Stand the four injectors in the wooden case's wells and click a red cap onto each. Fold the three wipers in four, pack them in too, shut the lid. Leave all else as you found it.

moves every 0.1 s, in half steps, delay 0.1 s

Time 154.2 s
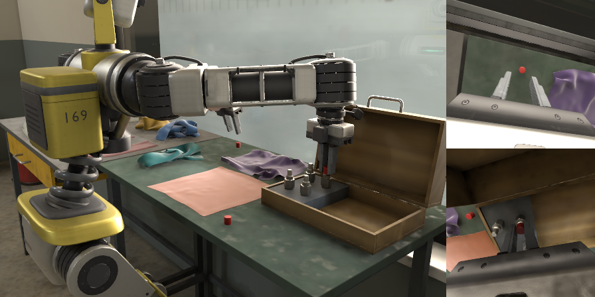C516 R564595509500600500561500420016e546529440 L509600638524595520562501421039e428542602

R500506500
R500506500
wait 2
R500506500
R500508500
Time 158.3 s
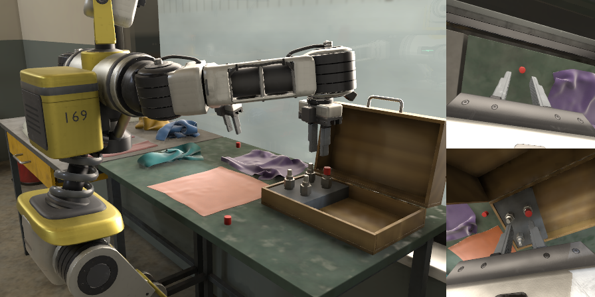C516 R557583514503600501541499409032e545523443 L509600638524595520562501421039e428542602

R469496528501532496500
R470494527501530496500
R468494525503530494500
R468496525503532494500
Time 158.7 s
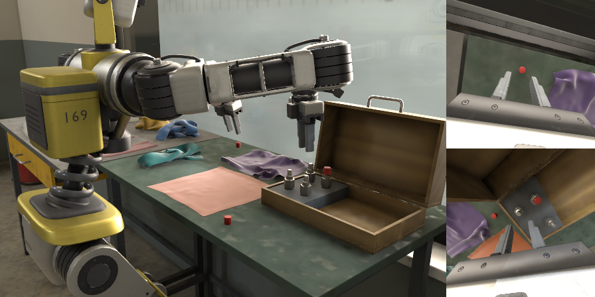C516 R551582520507600500519499402032e545521448 L509600638524595520562501421039e428542602

R470496527501532496500
R476498526501532496500
R484500526501530496500
R492504523500530497500
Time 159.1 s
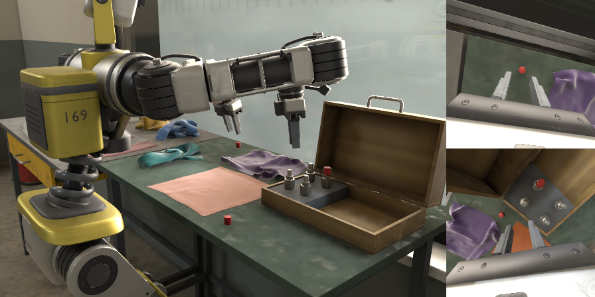C516 R545582526511599499495500400032e544520455 L509600638524595520562501421039e428542602

R498506523500532497500
R501506523498532496500
R502508521498530496500
R502508521498530496500
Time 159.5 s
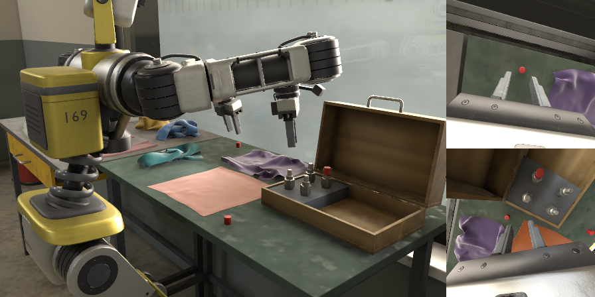C516 R545583531513599495468499405032e543521462 L509600638524595520562501421039e428542602

R501508523498532496500
R501506523498532496500
R502506521498530496500
R502506521498530496500e487496534
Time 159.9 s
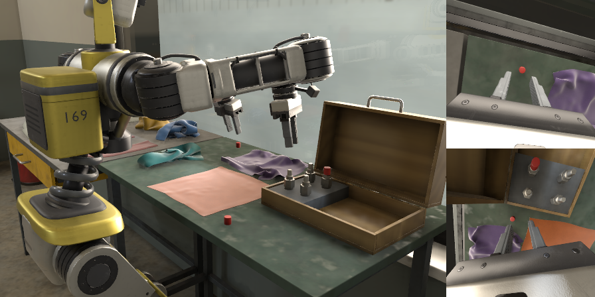C516 R546585536514599490449499414032e541521469 L509600638524595520562501421039e428542602

R501508523498532496500
R501508523498532496500
R501514520500530497500
R505530515500522497500
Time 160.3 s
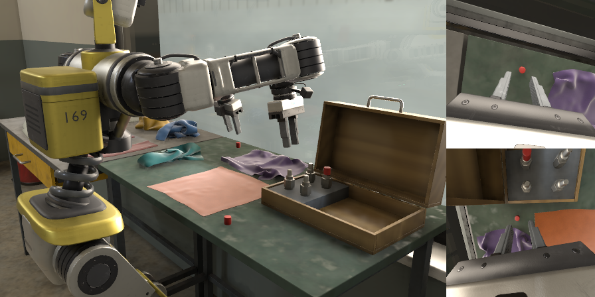C516 R546587540514598486430500429032e538522477 L509600638524595520562501421039e428542602

R509548511499514499500
R512558508
R511558502
R508548500
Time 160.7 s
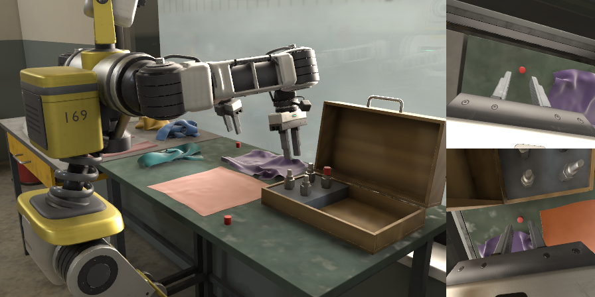C516 R548598542513598484425499433032e537529480 L509600638524595520562501421039e428542602

R507532501
R504516501
hold
hold
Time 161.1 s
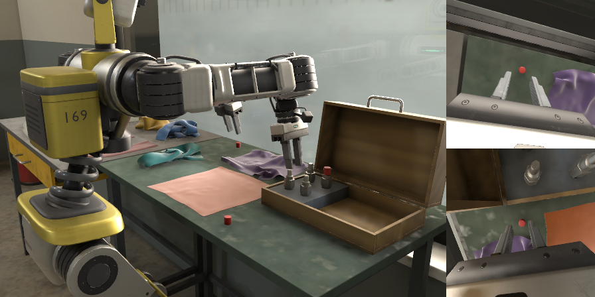C516 R549603542513598484426499433032e537531481 L509600638524595520562501421039e428542602

R500500500
hold
R500508500
R499518501
R497528500
R499532499501500499500
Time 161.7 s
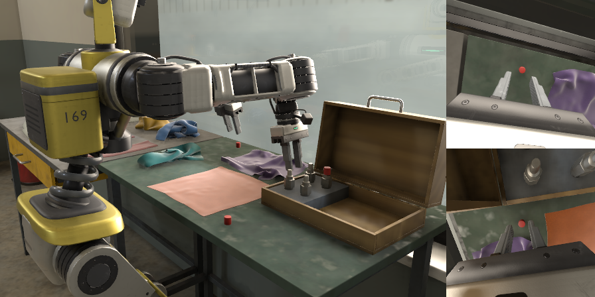C516 R549606542513598484426499433032e537533482 L509600638524595520562501421039e428542602

R499534499
R500532500
R499524501
R499518501
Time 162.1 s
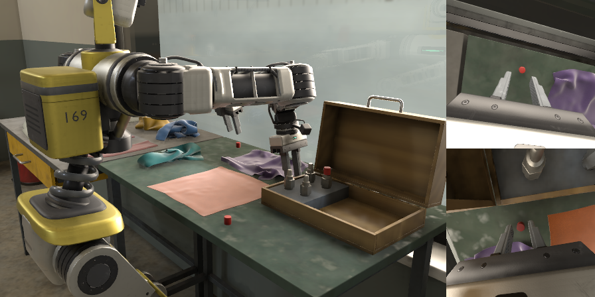C516 R549613542514598485426500433032e536537482 L509600638524595520562501421039e428542602

hold
R500502500
hold
hold
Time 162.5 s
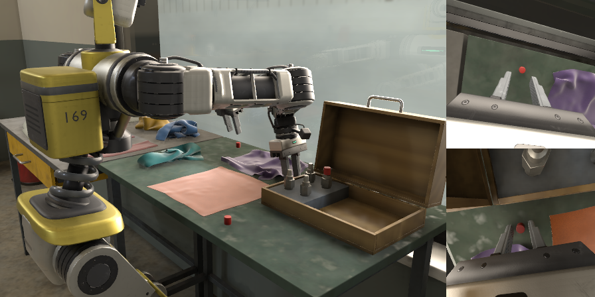C516 R549614542514598485426500433032e536537482 L509600638524595520562501421039e428542602

R500500500500500500468
hold
hold
hold
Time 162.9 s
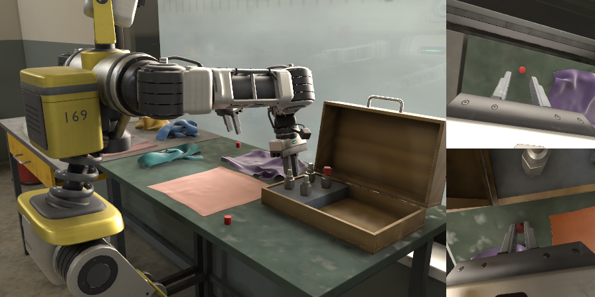C516 R549614542514598485426500433016e536537482 L509600638524595520562501421039e428542602

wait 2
R497484500
R497466500
R494446500
R493434499
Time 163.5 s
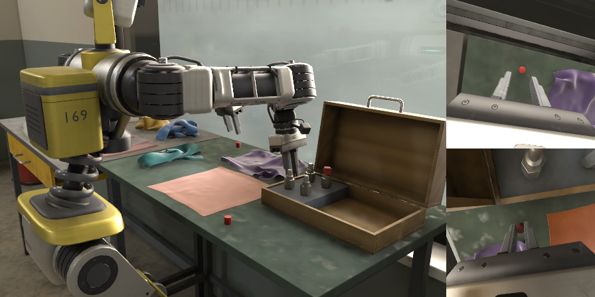C516 R548606542514598485426501433016e537533481 L509600638524595520562501421039e428542602

R494432495500494500500
R493440490500486500500
R492456488499476499500
R495468485497470500500
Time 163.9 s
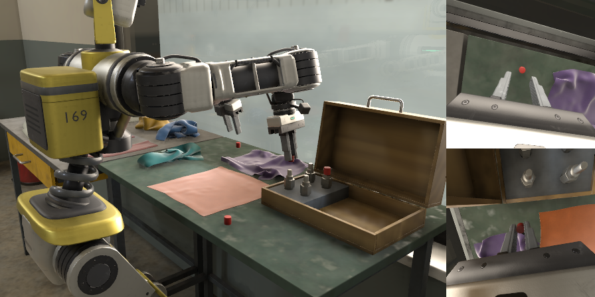C516 R546595540516598487433501426016e539526477 L509600638524595520562501421039e428542602

R495474482499468501500
R495476482500468500500
R495478482500468500500
R495476482500468500500
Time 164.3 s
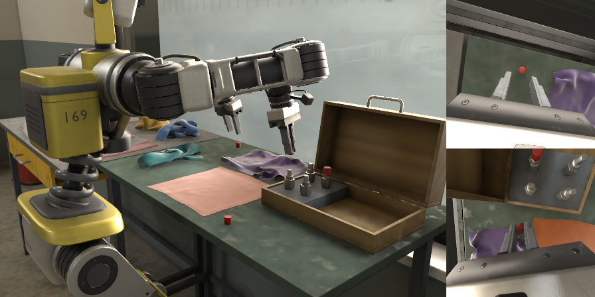C516 R545589536519598491453501412016e541522471 L509600638524595520562501421039e428542602

R495476482500468500500
R495476482499468501500
R497480483499468501500e505482474
R499484483500468500500
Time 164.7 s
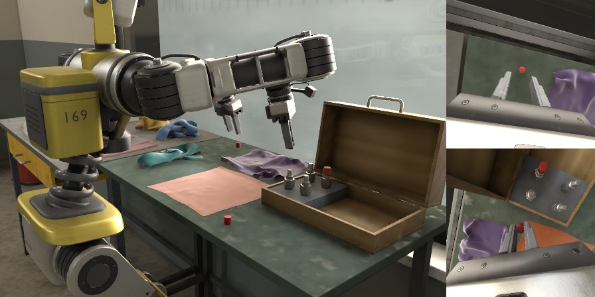C516 R544584533520598495477500403016e542519465 L509600638524595520562501421039e428542602

R506490484500468500500
R511496485500468500500
R512500484500468500500
R512500484500468500500
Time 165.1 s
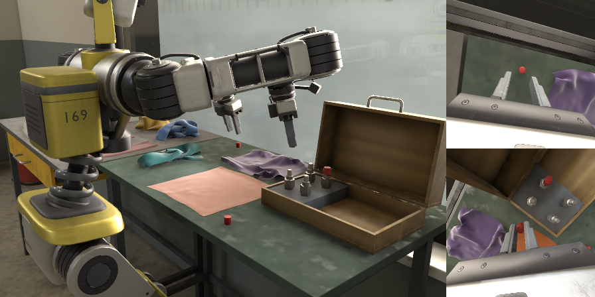C516 R546583529521598501501501400016e544518458 L509600638524595520562501421039e428542602

R514500485500468500500
R514500485499468499500
R511502485500468500500
R511502485500468500500
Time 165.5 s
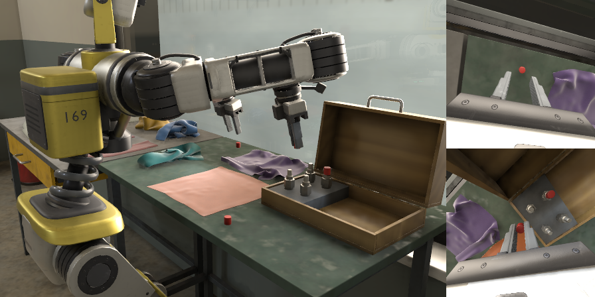C516 R549583525520598507529500404016e545519451 L509600638524595520562501421039e428542602

R514500485499468501500
R514500485499468501500
R512500484500468500500
R511502485500470500500
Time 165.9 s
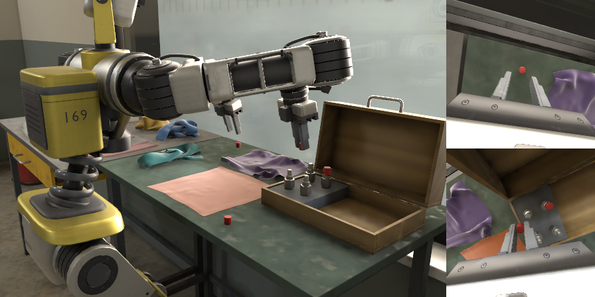C516 R551583522518598510549500413016e545520445 L509600638524595520562501421039e428542602

R514504488500474500500
R515508490500480500500
R517514494
R518518498
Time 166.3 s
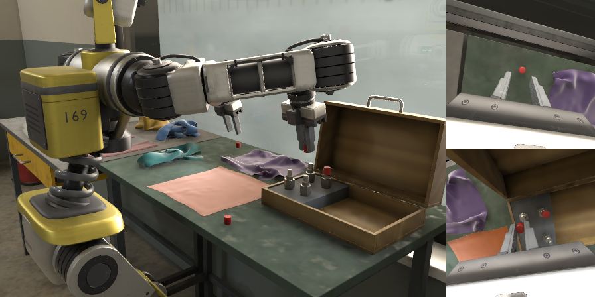C516 R554585520516598513561500421016e545522442 L509600638524595520562501421039e428542602

R513514498
hold
R500500500
hold
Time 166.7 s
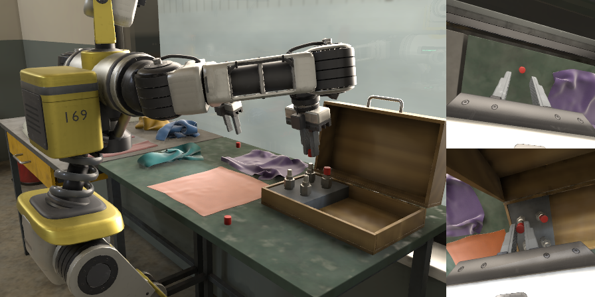C516 R556586520517598513561500420016e545523441 L509600638524595520562501421039e428542602

hold
hold
R501508501
R501516501
R501522501
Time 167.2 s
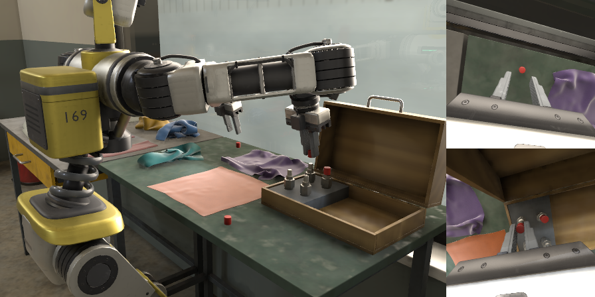C516 R556589520517598513561500420016e545524442 L509600638524595520562501421039e428542602

R501520501
hold
hold
R500500500
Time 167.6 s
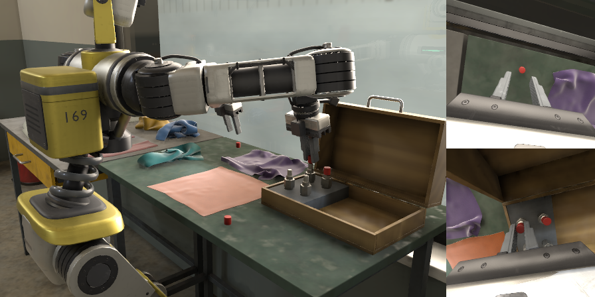C516 R556591520517598513561500420016e546525442 L509600638524595520562501421039e428542602

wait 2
R500502500
R500504500
R500506500
R500506500
R500504500
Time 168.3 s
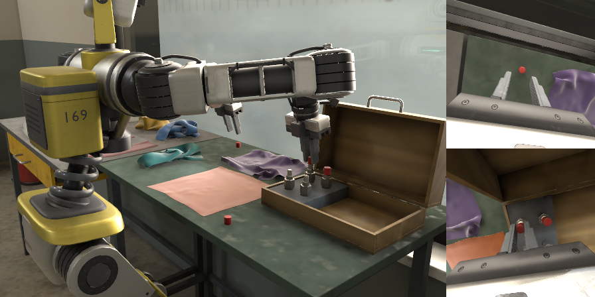C516 R556592520517598513561500420016e546525442 L509600638524595520562501421039e428542602

R500504500
R500506500
R500506500e500498500
R500506500e499492504
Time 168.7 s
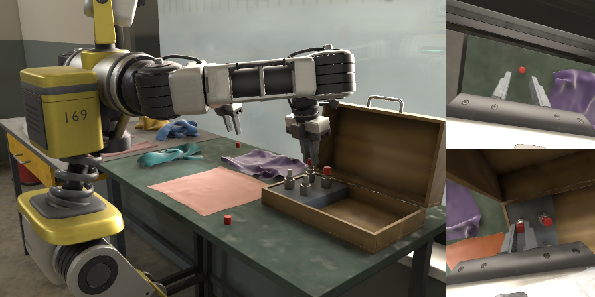C516 R556593520517598513561500420016e546526442 L509600638524595520562501421039e428542602

R500504500e500500500
R500504500e500502500
R500506500
R501506501
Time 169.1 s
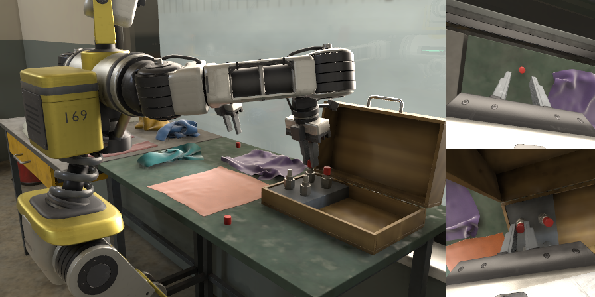C516 R556594520517598513561500420016e546525443 L509600638524595520562501421039e428542602

R501506501
R500506500
R500506500
R499506499500498500500
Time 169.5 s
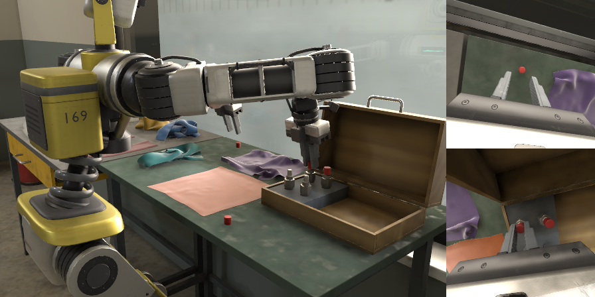C516 R556595520517598513561500420016e546526443 L509600638524595520562501421039e428542602

R500508500
R500510500
hold
R500512500
hold
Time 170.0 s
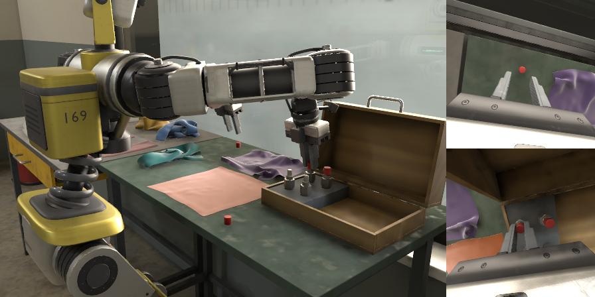C516 R556595520517598513561500421016e546526443 L508600638524595520562501421039e428542602

hold
R501508499
R500504500
R500502500
R500498500
R501494501
R501492501
